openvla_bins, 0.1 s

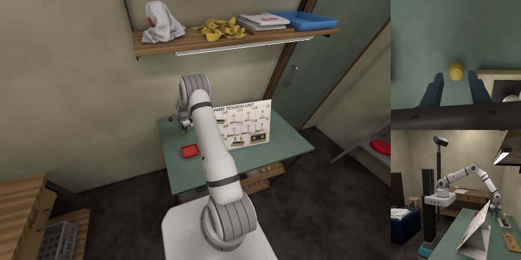R -80 1 1026, 0 67 74, -50 -64 58, 38. Base. Head -18 48. Camera 809, 0 -67 -74

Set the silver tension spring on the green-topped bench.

128 125 127 129 136 139 88 128 128 128 128 128
